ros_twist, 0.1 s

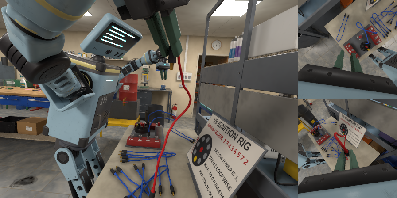R 432 -580 505, 37 60 -71, 85 -53 0, 13. L 446 344 441, 17 -21 -96, -77 -64 0, 21. Base. Camera 417 -860 455, -7 98 -16, 100 8 5

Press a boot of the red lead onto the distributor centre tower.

right_twist: {linear: {x: 0.000, y: 0.000, z: 0.000}, angular: {x: 0.00, y: 0.00, z: 0.00}}
right_gripper: {position: 0.000}
left_twist: {linear: {x: 0.000, y: 0.000, z: 0.000}, angular: {x: 0.00, y: 0.00, z: 0.00}}
left_gripper: {position: 0.021}
cmd_vel: {linear: {x: 0.000, y: 0.000}, angular: {z: 0.00}}
